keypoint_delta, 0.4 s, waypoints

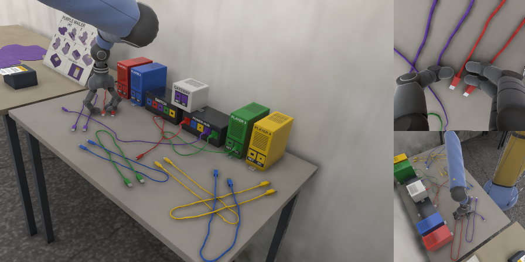R -346 668 1271, 0 100 0, 81 0 58, 23, tips 0 -23 159, 15 22 160, -15 22 160. Base. Camera 673, 5 50 87, 99 -11 0

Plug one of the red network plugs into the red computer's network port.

R500502499505500503497500497t500500500i500500500m500500500 B500500500
